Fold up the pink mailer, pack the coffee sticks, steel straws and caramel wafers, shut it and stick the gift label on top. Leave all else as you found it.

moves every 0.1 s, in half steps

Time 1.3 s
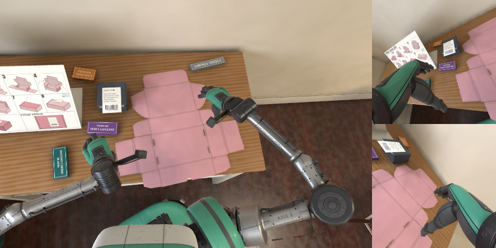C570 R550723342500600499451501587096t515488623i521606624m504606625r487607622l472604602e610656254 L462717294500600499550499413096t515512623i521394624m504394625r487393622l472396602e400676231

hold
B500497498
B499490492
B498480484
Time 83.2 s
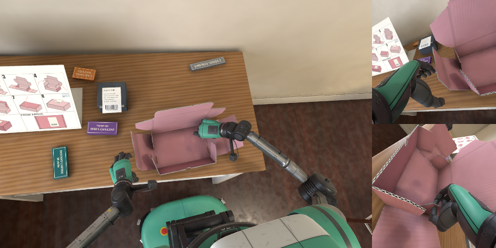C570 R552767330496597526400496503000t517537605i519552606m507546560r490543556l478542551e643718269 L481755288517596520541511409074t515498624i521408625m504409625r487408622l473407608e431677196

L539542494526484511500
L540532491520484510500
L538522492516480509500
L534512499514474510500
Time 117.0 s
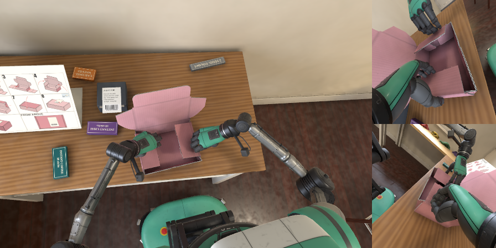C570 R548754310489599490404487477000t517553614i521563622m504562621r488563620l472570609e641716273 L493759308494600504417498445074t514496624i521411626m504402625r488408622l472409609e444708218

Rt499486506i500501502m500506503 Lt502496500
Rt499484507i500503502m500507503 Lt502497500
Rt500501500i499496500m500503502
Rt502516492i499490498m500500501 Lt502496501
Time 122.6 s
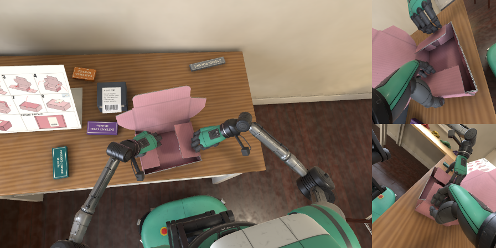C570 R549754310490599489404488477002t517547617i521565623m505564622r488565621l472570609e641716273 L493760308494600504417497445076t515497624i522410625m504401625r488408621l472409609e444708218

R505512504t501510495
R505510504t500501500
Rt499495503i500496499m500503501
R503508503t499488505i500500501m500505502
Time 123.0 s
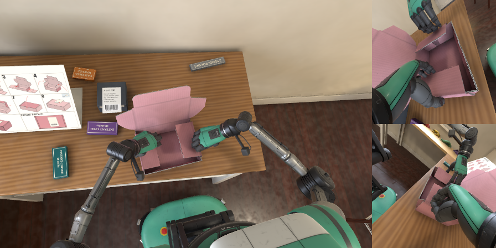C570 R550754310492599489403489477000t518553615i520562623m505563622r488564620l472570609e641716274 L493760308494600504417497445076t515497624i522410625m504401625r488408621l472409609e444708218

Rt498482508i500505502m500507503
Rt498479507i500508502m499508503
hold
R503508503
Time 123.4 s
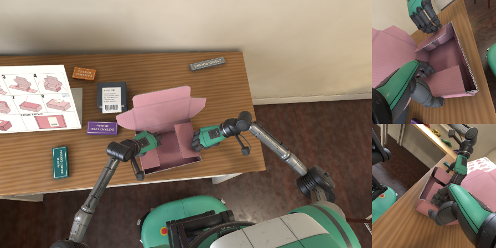C570 R550753310492599489403490476020t515532623i521567624m504568623r488568622l472570609e641716274 L493760308494600504417497445076t515497624i522410625m504401625r488408621l472409609e444708218

Rt500498500
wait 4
R501506502
hold
Rt500503500i500499500m500500501r500499500l501498500
Rt500504500r500498500l501497500
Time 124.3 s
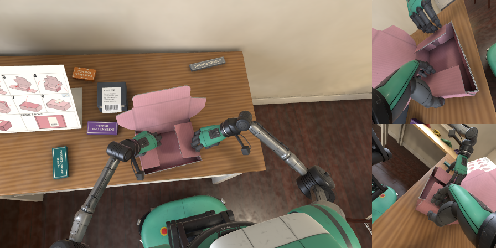C570 R550753310492599489403490476022t515531623i521568624m504568624r488568622l472570609e641716274 L493760308494600504417497445076t515497624i522410625m504401625r488408621l472409609e444708218

Rt501505499i500498500m500499501
Rt500501500i500500501m500501501r500498500l500498500
Rt500499500
Ri500501500
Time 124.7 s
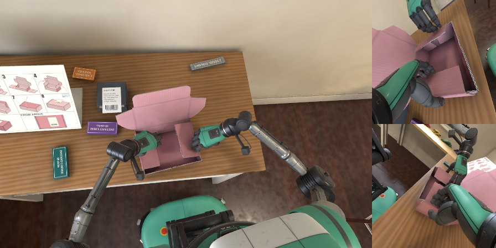C570 R550753310492599489403490476018t516534623i521566625m504567624r488565622l473567609e641716274 L493760308494600504417497445076t515497624i522410625m504401625r488408621l472409609e444708218

hold
Ri500501500
hold
hold
hold
hold
hold
hold
R502506501
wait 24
R504510501
R504516501
R504522501
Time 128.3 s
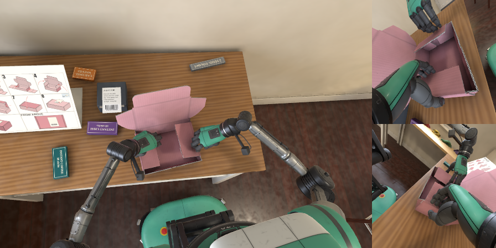C570 R550753310492599489403489476018t515533623i521566624m504566623r488565622l472567609e641716274 L493760308494600504417497445076t515497624i522410625m504401625r488408621l472409609e444708218

R504526501
R504532501
R505534504
R507536504
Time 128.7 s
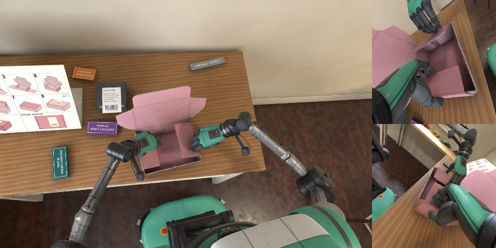C570 R549754310490599490404488476017t515533623i521564623m504565622r488564621l472567609e641716273 L493760308494600504417497445076t514497624i522410625m504401625r488408621l472409609e444708218

R508538502
hold
R507540504t500501500
Rt500502499i500502501m500503502
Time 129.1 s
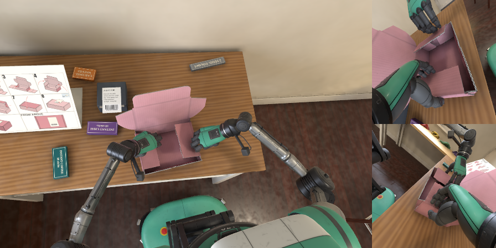C570 R549754310489599490404487476016t515533623i521564623m504565622r488564621l472567609e641716273 L493760308494600504417497445076t514497624i522410625m504401625r488408621l472409609e444708218

Rt500503499i500501501
Rt500504499m500502502
Rt500504499i500500501
Rt501504499
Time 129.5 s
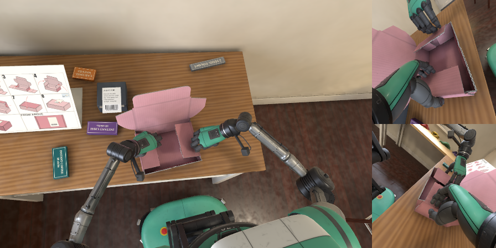C570 R549754310489599490404487476012t516537622i521564623m505564622r488564621l472567609e641716273 L493760308494600504417497445076t514497624i522410625m504401625r488408621l472409609e444708218

Rt501504499i500499501
Rt501504499m500502502
Ri500498501
Rt500503499m500502502
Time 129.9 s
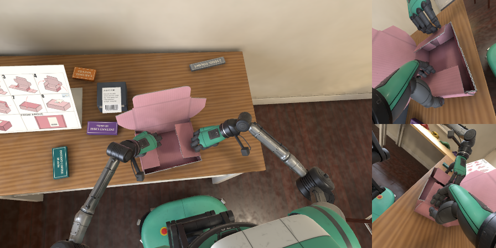C570 R549754310489599490404487476007t517542620i521563623m505564622r488563621l472567609e641716273 L493760308494600504417497445076t514497624i522410625m504401625r488408621l472409609e444708218

R510540503t500503499i500498501m500501502
Rt500504499i500497501
Rt500504499
Rt500504498i500497500
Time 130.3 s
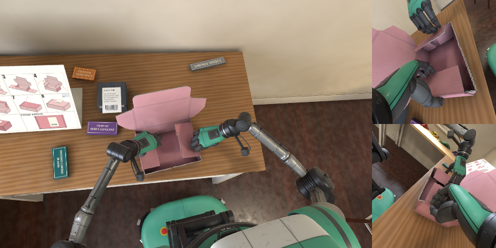C570 R548754310489599490404487477002t517546619i521562623m505563622r488563621l472567609e641716273 L493760308494600504417497445076t514497624i522410625m504401625r488408621l472409609e444708218

R512542503i500496500m500501502
Rt501503498
Rt501503499i499495500
Rm500501501
Rt500503499i499495499m500501501
Rt500503498i500494499m500501501
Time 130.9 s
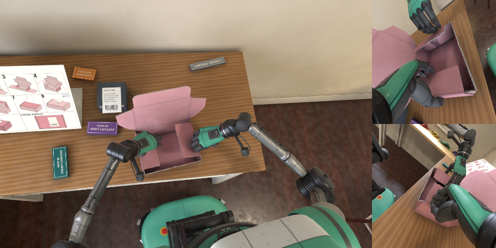C570 R548754310489599490404487477000t517550617i521561622m505561621r488562620l472567609e641716273 L493760308494600504417497445076t514496624i522410625m504401625r488407621l472409609e444708218

R511540505t500503498
Rt500501500i500496500
Rt499493503i500500501m500504502
R512542503t499485505i500504502m499506503
Rt499482506i500507503m499507504
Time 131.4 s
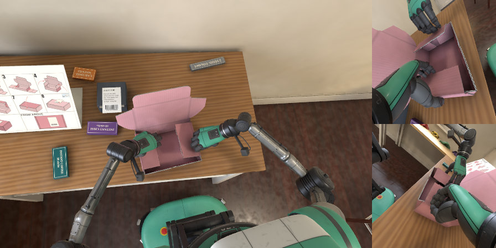C570 R548754310489599490404487477002t516545619i521562622m505562621r488562620l472567609e641716273 L493760308494600504417497445076t514496624i522410625m504401625r488407621l472409609e444708218

Rt500496502i500501502m500504503
R511540505t502514494i500494499m500500501
Rt503527487i500488497m500497500
Rt502521489m500497500
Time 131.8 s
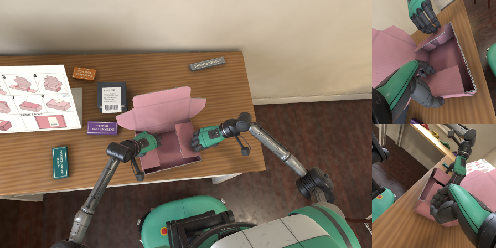C570 R548754310489599490404487476000t517550617i521562622m505562621r488562620l472567609e641716273 L493760308494600504417497445076t514496624i522410625m504401625r488408621l472409609e444708218

R512542503t501510495
Rt500500501i499493500m500502502r499504502
Rt500493504i499498501m500504502
Rt499485506i500503503m500506503
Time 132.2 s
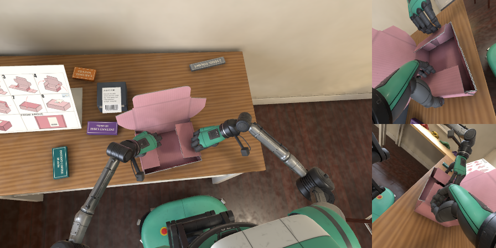C570 R549754310489599490404487477000t517550617i521561622m504560621r488561620l472567609e641716273 L493759308494600504417497445076t514496624i522410625m504401625r488407621l472409609e444708218

Rt498479506i500507503m500509503
Rt499483505
Rt500499500i500500501m500504502
R509540505t502516494i500493499m500500501
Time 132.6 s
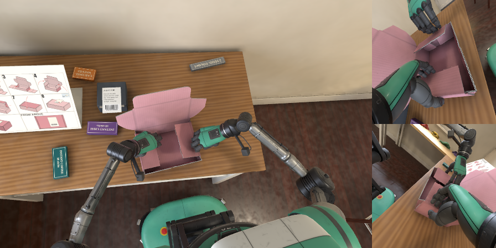C570 R549754310489599490404487477014t516535622i521565623m505563622r488563621l472567609e641716273 L493759308494600504417497445076t514497624i522410625m504401625r488408621l472409609e444708218

R507540504t503529487i500487497m500497500
Rt503522489m500497500
Rt502511495
Rt500499501i499493499m500502501
R512540503t499492505i499497501m499504502
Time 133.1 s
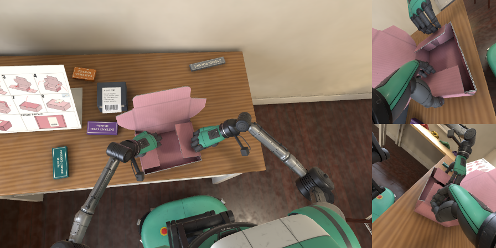C570 R548754310489599490404487477000t517553615i521562622m505560621r488561620l472567609e641716273 L493759308494600504417497445076t514496624i522410625m504401625r488408621l472409609e444708218

Rt499485506i500502502m499507503
Rt498479507i500506503m500509503
R511532505t499489504i500503503m500507503
R509524505t501509496i500495500m500502501
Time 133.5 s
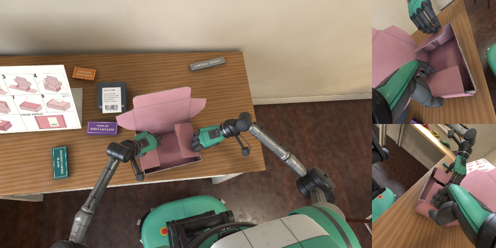C570 R549754310490599489404487477014t515536622i521565623m504564623r487564621l472567609e641716273 L493760308494600504417497445076t514497624i522410625m504401625r488408621l472409609e444708218

R507518504t504526488i499487497m500497500
R506514502
R506512502t502512494
R505510504t500500501i500493499m500502501
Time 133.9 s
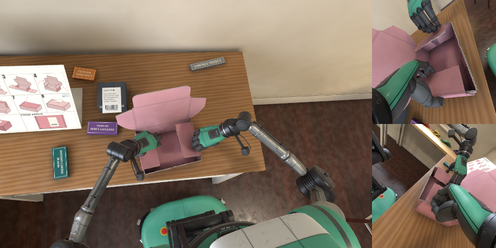C570 R549754310491599489403489477000t517554615i520561623m504560622r488561621l472567609e641716274 L493760308494600504417497445076t515497624i522410625m504401625r488408621l472409609e444708218

R505508504t499492503i500498500m500504501
Rt499485505i500503501m500506502
Rt498480507i500507502m500508503
R504508501
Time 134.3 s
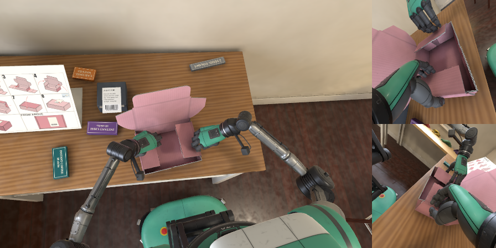C570 R549753310492599489403489476012t516537621i521564624m504564623r487564622l472567609e641716274 L493760308494600504417497445076t515497624i522410625m504401625r488408621l472409609e444708218

Rt499492503
Ri500502500m500503501
R502508501
hold
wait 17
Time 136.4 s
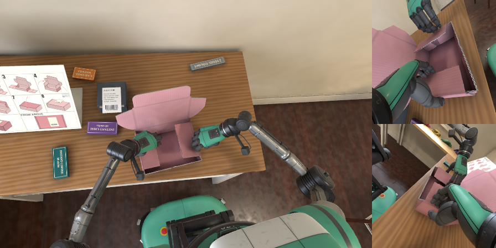C570 R550753310492599489403490476018t515532623i521565624m504566623r487565622l472567609e641716274 L493760308494600504417497445076t515497624i522410625m504401625r488408621l472409609e444708218

hold
hold
hold
hold
hold
hold
hold
R502506501
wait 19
R502510501
R502514501
R504520501
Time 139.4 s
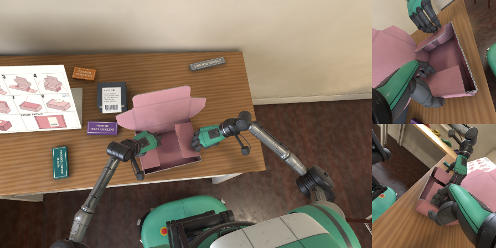C570 R549753310492599489403489476018t515532623i521565624m504566623r487565622l472567609e641716274 L493760308494600504417497445076t515497624i522410625m504401625r488408621l472409609e444708218

R504526501
R506530502i500502501
R506534502
R505536504 L499502504500500500500
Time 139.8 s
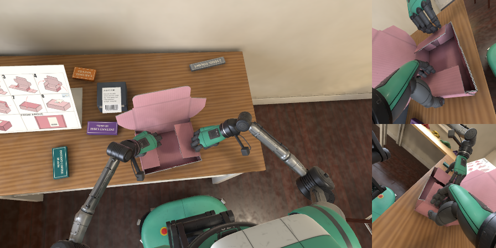C570 R549754310490599490404488476018t515532623i521565623m505565623r487564621l472567609e641716273 L493760308494600504417497445076t515497624i522410625m504401625r488408621l472409609e444708218

R505538504t501502499i500502501
R508538502t501503499i500502501m499503502
R508540502t501504499i500501501
Rt500503499m500503502
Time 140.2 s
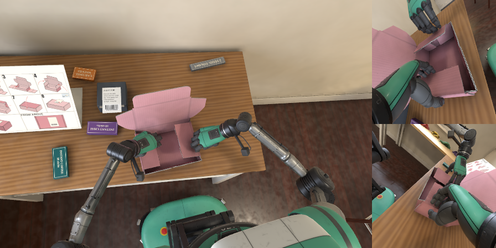C570 R549754310489599490404487476014t516535622i521564623m504564622r487563621l472567609e641716273 L493760308494600504417497445076t514497624i522410625m504401625r488408621l472409609e444708218

Rt500504499i500500501m500503502
Rt500504499m500503502
Rt500504499i500499501m500502502 L501502504
Rt500504499
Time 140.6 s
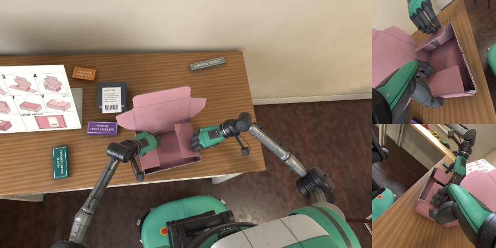C570 R549754310489599490404487476009t516539621i521564622m505564622r487563621l472567609e641716273 L493760308494600504417497445076t514497624i522410625m504401625r488407621l472409609e444708218

Rt500503499i500498501
Rt501503499m500502502
Rt501503499i500498501
Rt501504499i500497501m500502502
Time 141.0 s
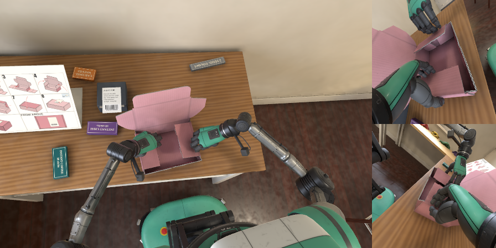C570 R548754310489599490404487477004t517543620i521563622m505563622r487562621l472567609e641717273 L493760308494600504417497445076t514497624i522410625m504401625r488408621l472409609e444708218

Rt500504499
Rt500504498i500496500m500501501
Rt500503498m500501502
Rt500503499i500495500
Rt500502499
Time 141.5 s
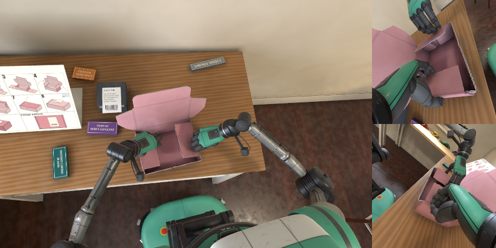C570 R548754310489599490404487477000t517549618i521562622m505562622r488562621l472567609e641717273 L493760308494600504417497445076t514497624i522410625m504401625r488408621l472409609e444708218

Rt500503499
Rt500503498i500495499m500501501
Rt501504498i499494499
Rt501504498m500500501
Rt501502499m500501501
Rt500495503i500499501m500503503
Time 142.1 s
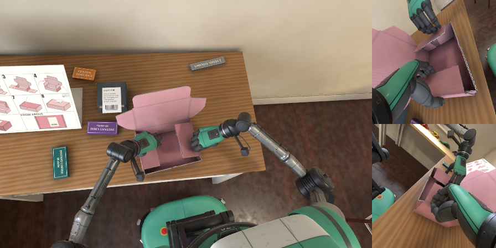C570 R548754310489599490404487477000t517551616i521561622m505561621r487561620l472567609e641717273 L493760308494600504417497445076t514497624i522410625m504401625r488408621l472409609e444708218

Rt499487505i500503502m500506503
Rt498480507i500507503m499508504
Rt499492503i500502502m499505503
Rt501513494i500494499m500501501
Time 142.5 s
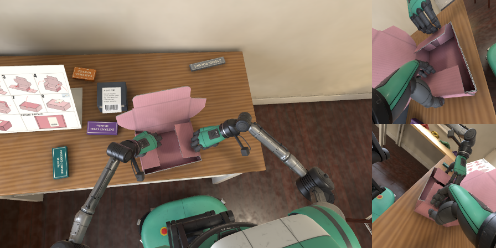C570 R549754310489599490404487477013t516535623i521564623m504563622r487563621l472567609e641716273 L493759308494600504417497445076t514497624i522410625m504401625r488408621l472409609e444708218

Rt504527487i500488497m500497500
Rt503522488
Rt501510495
R512540503t500500501i499493499m500502501
Rt500493504i500497501m500504502
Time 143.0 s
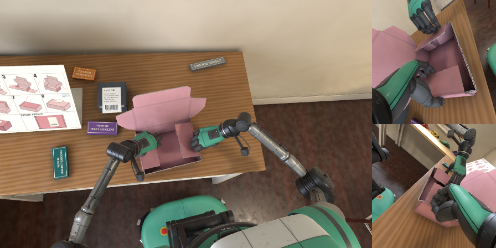C570 R548754310489599490404487477000t517553615i521561622m504560621r488561620l472567609e641717273 L493760308494600504417497445076t514497624i522410625m504401625r488407621l472409609e444708218

Rt499486506i500502502m500507503
Rt498479506i500507503m500509503
Rt499484505i500506503
Rt501505498i500497501m500503502
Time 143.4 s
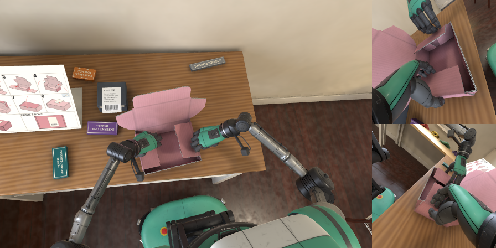C570 R549754310489599490404487477014t515535622i521564623m504563622r487563621l472567609e641716273 L493759308494600504417497445076t514497624i522410625m504401625r488408621l472409609e444708218

Rt503524490i500489498m500499500
Rt503527487i499487497m500497500
Rt502516491
Rt501504498i499491498m500500501
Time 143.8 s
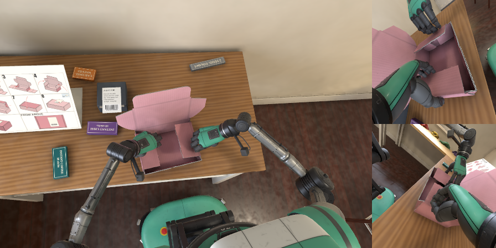C570 R548754310489599490404487477000t517555614i521562622m505559622r487561620l472567609e641717273 L493759308494600504417497445076t514497624i522410625m504401625r488407621l472409609e444708218

Rt500496503i500495500m500503502
Rt499488505i500500501m500506502
Rt498482507i500504503m500508503
Rt498478507i500507503m499510503
